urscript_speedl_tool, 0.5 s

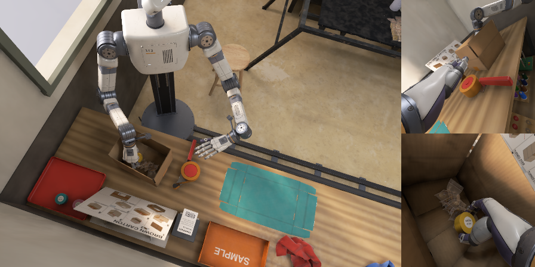R -272 1383 412, -1 99 17, 6 17 -98, 52, tips 15 13 124, 24 81 125, 6 81 125, -10 42 56, -22 42 51. L 131 1323 450, -39 91 -17, 82 42 37, 30, tips 56 -104 74, 27 -144 97, 5 -153 102, -18 -145 97, -40 -123 85. Base. Camera 2241, 6 92 38, 100 -6 0

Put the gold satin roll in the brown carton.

speedl(in_tool([0.000, 0.000, 0.002, 0.00, 0.00, 0.00]), a=5) # right
rq_move(81) # right
set_thumb([-0.001, -0.029, 0.001]) # right
set_index([0.001, 0.020, 0.000]) # right
set_middle([0.000, 0.019, 0.001]) # right
set_ring([0.000, -0.003, 0.008]) # right
set_little([0.000, -0.003, 0.006]) # right
speedl(in_tool([0.000, 0.000, 0.000, 0.00, 0.00, 0.00]), a=5) # left
rq_move(175) # left
set_thumb([0.000, 0.000, 0.000]) # left
set_index([0.000, 0.000, 0.000]) # left
set_middle([0.000, 0.000, 0.000]) # left
set_ring([0.000, 0.000, 0.000]) # left
set_little([0.000, 0.000, 0.000]) # left
set_base([0.000, 0.000, 0.000])
